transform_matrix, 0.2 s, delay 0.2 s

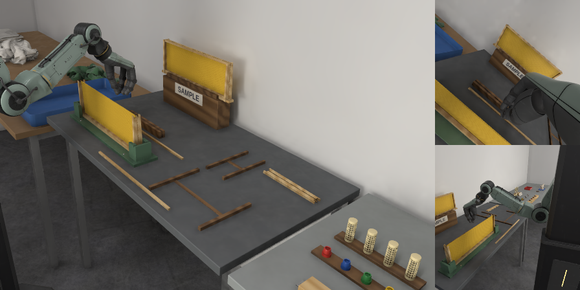R 23 594 198, 0 0 -100, 8 100 0, 0, tips 19 48 149, 28 62 150, 6 64 150, -16 63 146. Base. Camera 1278 -399 779, -55 70 -46, 77 63 4
matrix: -0.997 0.083 -0.002 0.023 0.083 0.997 0.002 0.594 0.002 0.002 -1.000 0.198; gripper: 0.000; thumb: 0.019 0.048 0.149; index: 0.028 0.062 0.150; middle: 0.006 0.064 0.150; ring: -0.016 0.063 0.146
base: 0.000 0.000 0.000

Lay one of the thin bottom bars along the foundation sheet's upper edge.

matrix: -0.991 0.133 -0.006 0.094 0.133 0.990 -0.039 0.629 0.001 -0.039 -0.999 0.146; thumb: 0.021 0.064 0.143; index: 0.027 0.052 0.146; middle: 0.006 0.059 0.148; ring: -0.016 0.063 0.145
